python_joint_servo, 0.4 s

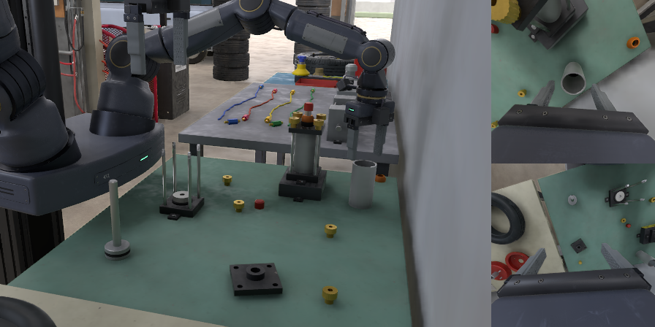R joints -4 8 14 95 -21 85 21, 397 -202 371, 0 0 -100, 0 100 0, 110. L joints 7 63 12 44 -32 75 -29, 660 250 132, 0 0 -100, 60 80 0, 72. Torso joints 537. Base. Camera 814 -864 473, -36 88 -33, 92 38 3
right.servo_j([-0.069, 0.132, 0.243, 1.653, -0.366, 1.479, 0.368])
right.gripper.move(0.110)
left.servo_j([0.123, 1.105, 0.209, 0.770, -0.559, 1.311, -0.511])
left.gripper.move(0.072)
torso.move(0.537)
base.move(0.000, 0.000, 0.000)

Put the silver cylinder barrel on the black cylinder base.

left.servo_j([0.123, 1.115, 0.208, 0.756, -0.559, 1.310, -0.515])
